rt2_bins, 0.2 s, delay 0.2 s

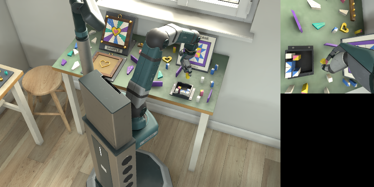R 497 51 844, -15 -58 -80, 20 77 -60, 0, tips 15 35 124, 18 61 109, 5 40 64. Base. Camera -520 -737 2108, 42 51 -75, 76 -64 0

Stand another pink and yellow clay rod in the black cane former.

0 96 126 129 128 130 187 254 128 128 128 128 128 128 128 128 128 128 128 128
